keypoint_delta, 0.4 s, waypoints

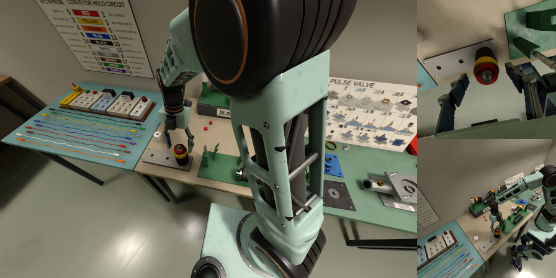R -125 506 335, -4 98 -19, 97 0 -23, 84. Base. Camera 657, 0 80 59, 100 0 0

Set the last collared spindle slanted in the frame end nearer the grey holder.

R525567552465460426458460402 B500500500
